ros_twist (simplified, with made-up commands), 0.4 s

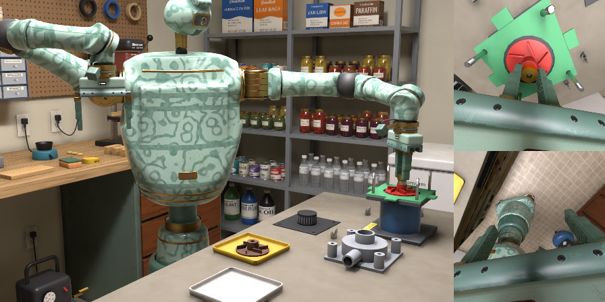R 362 -242 332, 0 0 -100, 0 -100 0, 110. L 429 572 173, 0 -1 -100, -100 4 0, 25. Base. Camera 1687 -214 493, -96 21 -18, 22 98 0

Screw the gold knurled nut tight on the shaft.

right_twist: {linear: {x: 0.000, y: 0.000, z: 0.000}, angular: {x: 0.00, y: 0.00, z: 0.00}}
right_gripper: {position: 0.110}
left_twist: {linear: {x: -0.001, y: 0.000, z: 0.000}, angular: {x: -0.01, y: -0.01, z: -1.68}}
left_gripper: {position: 0.015}
cmd_vel: {linear: {x: 0.000, y: 0.000}, angular: {z: 0.000}}
